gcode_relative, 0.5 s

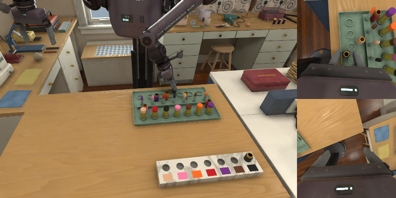R 445 -323 1184, 0 0 -100, 0 -100 0, 110. L 309 250 937, -7 47 -88, 99 14 0, 41. Base. Camera 1072 243 1500, -74 -13 -66, -18 98 1

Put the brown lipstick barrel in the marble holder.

T2 G91 G1 X0.2 Y0.2 Z-14.3 A0.1 B-0.2 C0.0 S40.7
